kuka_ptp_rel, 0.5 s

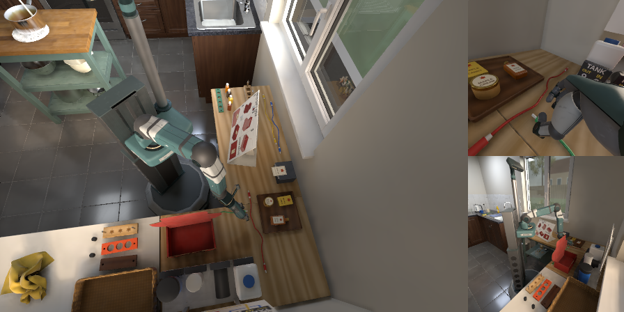R joints -5 66 108 -41 41, 613 80 801, 24 41 -88, 89 -45 3, 16, tips 17 25 106, 18 68 107, 6 44 74. Torso joints 736. Base. Camera 661 -209 2037, -23 38 -89, 78 62 6

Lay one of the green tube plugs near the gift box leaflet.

PTP_REL {A1 -0.25, A2 7.65, A3 -2.23, A4 -9.75, A5 11.82}
